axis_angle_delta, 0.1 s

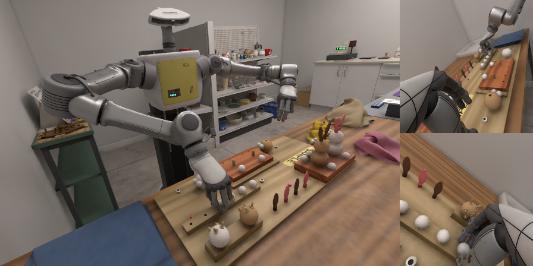R 689 -211 47, 0 0 -100, 100 0 0, 19, tips 16 32 134, 26 66 136, 7 68 136, -11 44 71. L 531 275 138, 1 -26 -97, -71 67 -19, 44, tips 14 -21 134, 26 -81 135, 7 -81 135, -11 -43 72. Base. Camera 1024 -452 441, -79 47 -39, 55 83 -9

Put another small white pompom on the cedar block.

right position: 0.0 0.0 0.0; gripper: 0.3; thumb: 0.0 0.2 -0.1; index: -0.1 -0.2 -0.1; middle: 0.0 -0.1 -0.1; ring: 0.0 0.0 0.0
left position: 0.0 0.0 0.0; gripper: 4.4; thumb: 0.0 0.0 0.0; index: 0.0 0.0 0.0; middle: 0.0 0.0 0.0; ring: 0.0 -0.1 0.0
base: 0.0 0.0 0.0
